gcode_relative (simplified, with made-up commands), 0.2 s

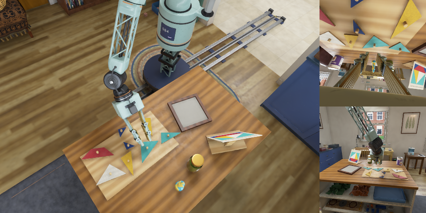R 961 335 110, 26 64 -72, -92 39 1, 33. Base. Camera 1285 527 1099, -46 -20 -86, -52 85 9

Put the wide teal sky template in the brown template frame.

G91 G1 X4.2 Y6.8 Z-15.8 A-0.1 B-0.5 C4.6 S32.5
